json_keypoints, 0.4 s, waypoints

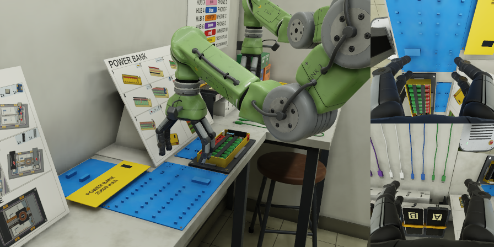R 327 -514 144, 0 0 -100, 0 100 0, 126, tips 18 -74 147, 18 74 147, -18 74 147, -18 -75 146. L 394 -3 60, 1 -2 -100, 99 -11 1, 88, tips 18 52 147, 18 -52 147, -18 -52 147, -18 52 147. Base. Camera 127 829 420, 29 -90 -31, -95 -32 3
{"right": {"points": [327.4, -513.6, 264.1, 327.0, -586.9, 144.3, 327.7, -440.8, 144.0], "thumb": [18.4, -74.1, 146.6], "index": [18.4, 73.8, 146.7], "middle": [-18.4, 73.8, 146.7], "ring": [-18.4, -74.7, 146.2]}, "left": {"points": [392.2, -0.9, 179.6, 447.2, -9.1, 60.4, 339.9, 2.8, 59.0], "thumb": [18.3, 52.1, 146.6], "index": [18.4, -51.8, 146.8], "middle": [-18.4, -51.6, 147.0], "ring": [-18.4, 52.1, 146.6]}, "base": [0.0, 0.0, 0.000]}

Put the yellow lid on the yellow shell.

{"right": {"points": [327.8, -513.7, 263.9, 327.4, -587.1, 144.1, 328.1, -441.0, 143.7], "thumb": [18.4, -73.8, 146.7], "index": [18.4, 73.6, 146.7], "middle": [-18.4, 73.6, 146.7], "ring": [-18.4, -74.3, 146.3]}, "left": {"points": [517.8, 106.8, 171.5, 572.3, 100.5, 51.8, 464.6, 111.5, 51.2], "thumb": [18.3, 52.7, 146.6], "index": [18.4, -52.2, 146.8], "middle": [-18.4, -52.0, 147.0], "ring": [-18.4, 51.7, 146.6]}, "base": [-0.1, 0.0, 0.000]}
